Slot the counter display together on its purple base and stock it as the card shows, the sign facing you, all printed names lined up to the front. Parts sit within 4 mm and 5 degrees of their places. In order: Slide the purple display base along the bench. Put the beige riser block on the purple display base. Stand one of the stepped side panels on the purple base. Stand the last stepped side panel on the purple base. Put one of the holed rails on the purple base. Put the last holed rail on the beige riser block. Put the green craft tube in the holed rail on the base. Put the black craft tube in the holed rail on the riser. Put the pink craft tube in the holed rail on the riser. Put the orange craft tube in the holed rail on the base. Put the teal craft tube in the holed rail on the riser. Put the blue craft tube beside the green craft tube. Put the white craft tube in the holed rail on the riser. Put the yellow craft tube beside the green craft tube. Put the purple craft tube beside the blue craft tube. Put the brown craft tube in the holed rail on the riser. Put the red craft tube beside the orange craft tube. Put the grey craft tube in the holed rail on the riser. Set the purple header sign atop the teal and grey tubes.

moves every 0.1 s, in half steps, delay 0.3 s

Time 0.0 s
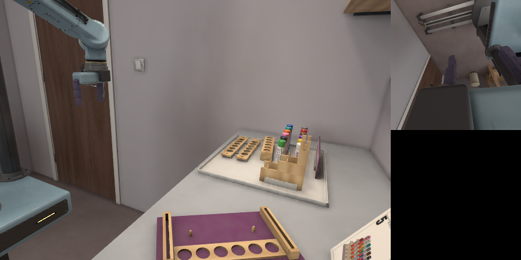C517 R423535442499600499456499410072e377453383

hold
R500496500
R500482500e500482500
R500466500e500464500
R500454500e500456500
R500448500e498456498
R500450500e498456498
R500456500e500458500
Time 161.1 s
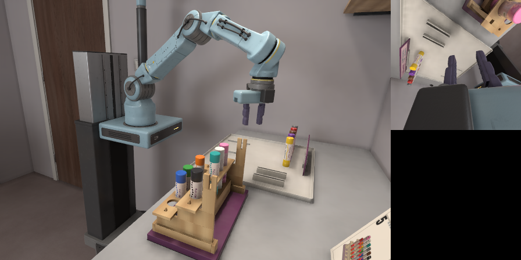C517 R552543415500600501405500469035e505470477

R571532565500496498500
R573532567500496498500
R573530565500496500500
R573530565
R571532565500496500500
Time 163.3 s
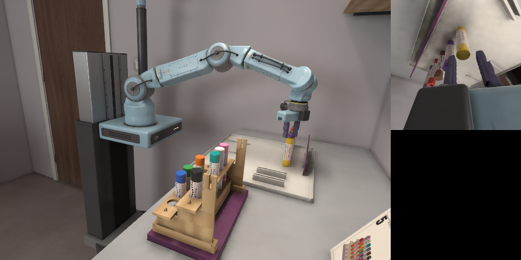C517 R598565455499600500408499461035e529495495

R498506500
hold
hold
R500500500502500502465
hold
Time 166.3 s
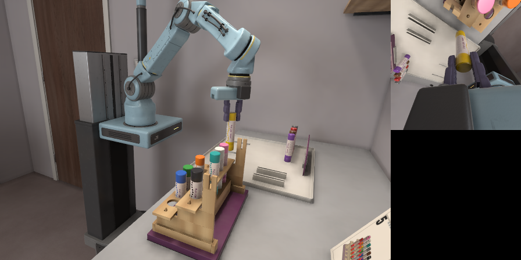C517 R532540413499600500405500468025e496459480

R413476440500504500500
R427504437498506500500
R449536438
R486570449500504500500e514550453
R518584467
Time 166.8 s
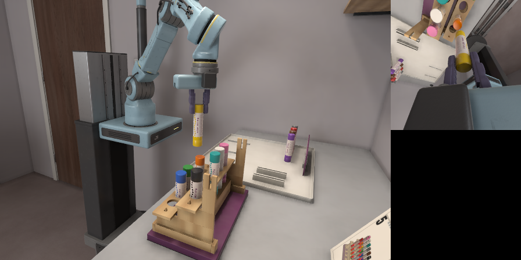C517 R507532397500600500404500471025e484456472

R529570484
R519544492498502500500
R510520495
hold
R500500500
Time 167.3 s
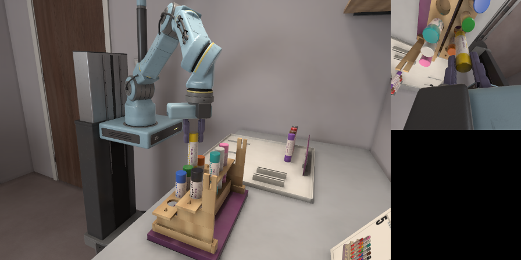C517 R507550387500600500404500474025e487468461

hold
hold
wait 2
R496506506492500495500
R495512512483500489500
R495512512485500489500
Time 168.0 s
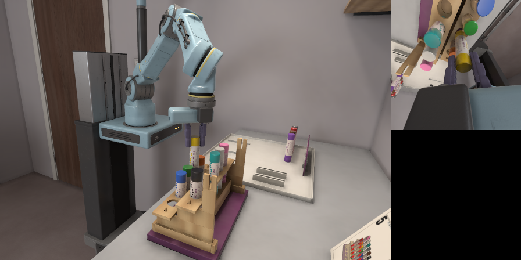C517 R507551387500600500403500474025e488469460

R498512506492500495500
R496510506
R495506510
R500506504506500504500
R506512494511500507500
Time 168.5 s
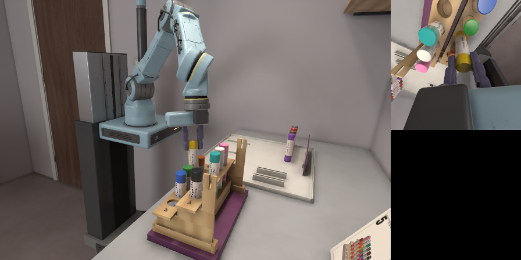C517 R506554389506599490403503474025e486464464

R507526487515500509500
R507536485515500507500
R505544492510500503500
R502544498
R500532500
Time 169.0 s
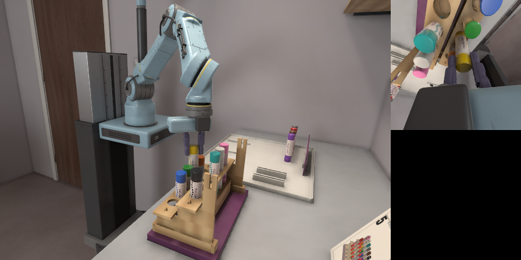C517 R507558388501600498403501474025e488469461

R500520500
R500512500
R500508502
hold
hold
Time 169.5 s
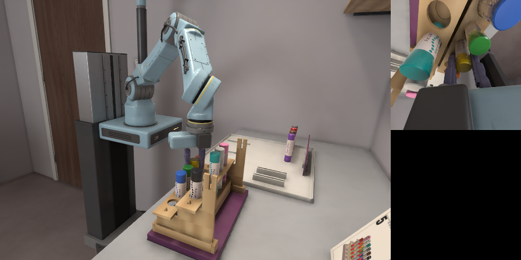C517 R508567387501600501403501474025e490476456

R500500502498500496500
R498496502497500492500
R498496498504500494500
R500498498508500499500
R502500498508500503500
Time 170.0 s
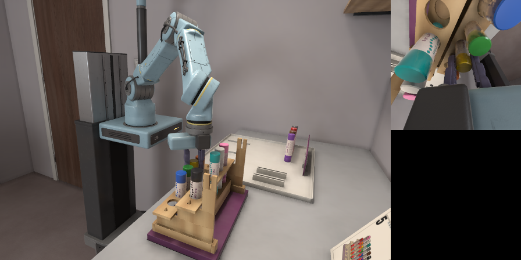C517 R507568387502600499403502474025e490475456

R504500500507500508500
R504502502503500510500
R504502502497500508500
R502500504492500505500
R498500504490500501500
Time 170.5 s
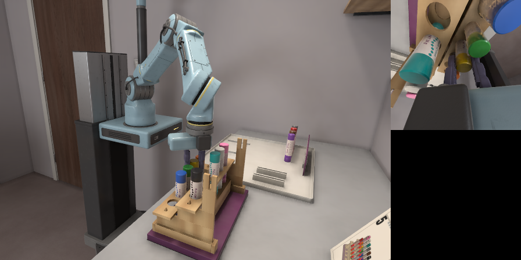C517 R508567387500600504403501474025e490477454

R496500502492500495500
R496498502495500492500
R498498500499500490500
R498498498503500492500
R498498496508500495500
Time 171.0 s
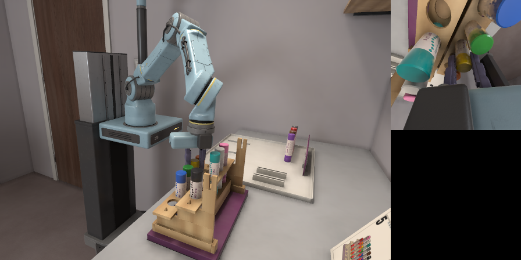C517 R508568388499600497403498474025e492475457

R500500496508498499500
R502502498504500504500
R502502500498500506500
R502502502
R500504502498500502500
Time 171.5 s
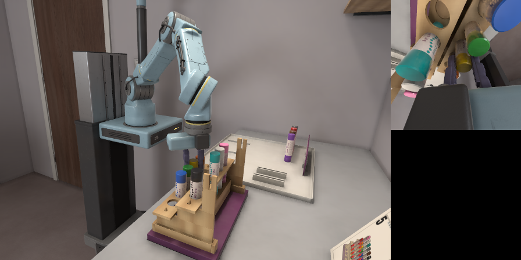C517 R507567387503600502403503474025e489475455

hold
hold
R500502500500500500515
R500502500500500500508
hold
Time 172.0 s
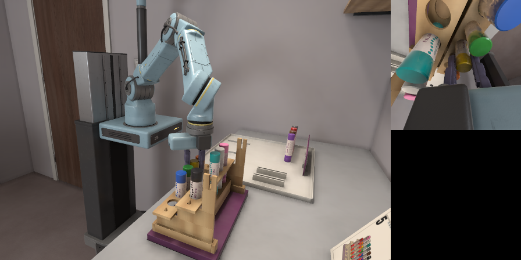C517 R507568387500600501403500474025e490476456

hold
hold
hold
R502496500
R504490502
R504468502
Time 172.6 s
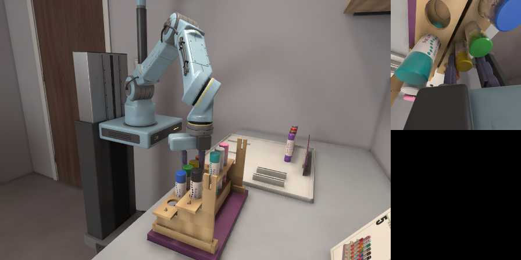C517 R507568387500600501403500474033e490476456

R504450506500502500505
R519452541500508500500
R538466577500514500500
R555476592500514500497
R563484587500514500500
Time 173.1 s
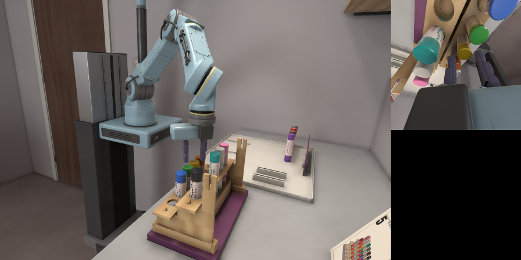C517 R509560389500600500403500476037e490473458

R570492579502518500500
R580498574502522500500
R587502568500522500500
R591508563500520502500e554518550
R591510559502520500500e554524546
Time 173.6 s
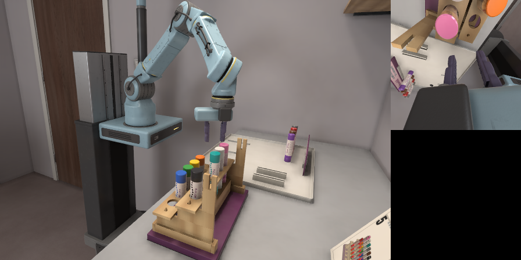C517 R526555412501600500400501491035e497463475

R593510559500518500500e547526543
R591508559500518500500e543528541
R593510561500518500500
R591510559500518500500
R591508559502518500500
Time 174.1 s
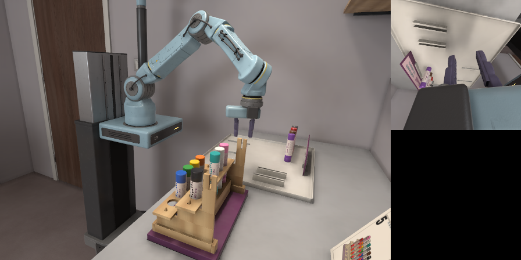C517 R551557429500600500401500511035e510468489

R593510559502518498500
R591512559500518498500
R591510559500518500500
R593508559500518500500
R588510555500518500500
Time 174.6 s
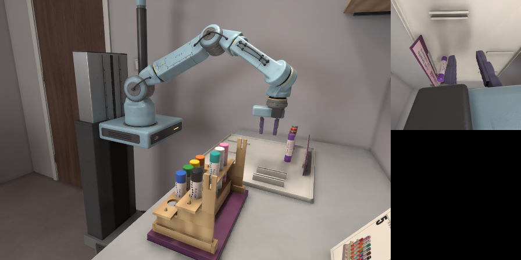C517 R576560445500600500404500528035e522478499

R580508554500516500500
R563506543500512498500
R538504525500508498500
R517502509
hold
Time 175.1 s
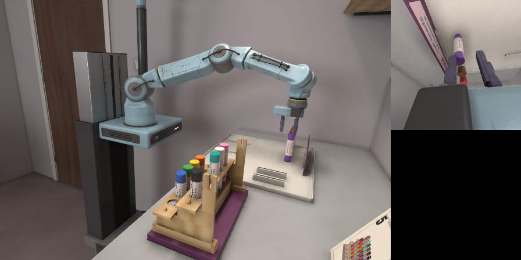C517 R600562461499600500410499544035e532495504

hold
R500498500
hold
hold
hold
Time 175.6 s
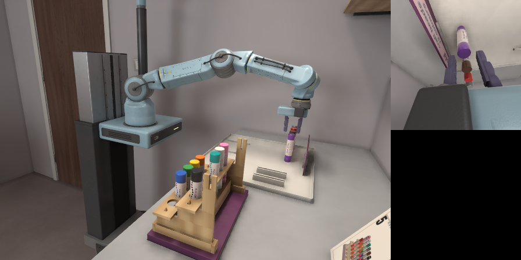C517 R604562463500600500411500546035e534500504

R500510500
R498522500
R498532502502500500500
R498532502
R498524500
R498516502
